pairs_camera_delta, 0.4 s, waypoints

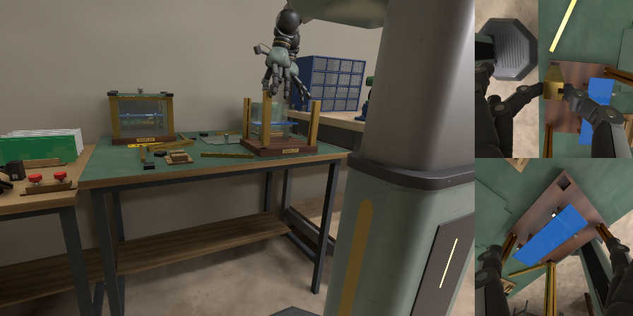R 202 -258 1012, -8 98 17, 94 13 -31, 126, tips 0 -76 145, 23 102 129, 0 74 147, -23 102 129. L 109 -227 817, -24 95 18, -36 -26 89, 18, tips 0 18 145, 23 -78 145, 0 -17 146, -23 -78 145. Base. Camera 1027, 3 -96 -29

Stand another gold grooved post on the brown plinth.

R: position x=+0 y=+0 z=+0 rotation rx=+0.0 ry=+0.0 rz=-0.1 grip=-1 thumb thumb_x=+0 thumb_y=+0 thumb_z=+0 index index_x=+0 index_y=+0 index_z=+0 middle middle_x=+0 middle_y=+0 middle_z=-1 ring ring_x=+0 ring_y=+0 ring_z=+0 | L: position x=-4 y=+4 z=+1 rotation rx=-0.1 ry=+0.5 rz=+0.2 grip=-15 thumb thumb_x=+0 thumb_y=-20 thumb_z=-9 index index_x=+0 index_y=+0 index_z=+0 middle middle_x=+0 middle_y=+31 middle_z=-15 ring ring_x=+0 ring_y=+0 ring_z=+0 | base forward=+0 left=+0 turn_left=+0.0
